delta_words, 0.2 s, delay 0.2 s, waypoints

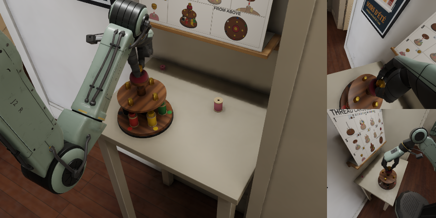R -122 591 777, 0 100 0, 1 0 100, 21, tips 19 36 148, 31 75 150, 8 77 150, -13 49 71. Camera 800, -5 70 71, 100 8 0

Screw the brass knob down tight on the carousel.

R right 0 cw 48 close 15t503508498i499494498m500496499r499503496
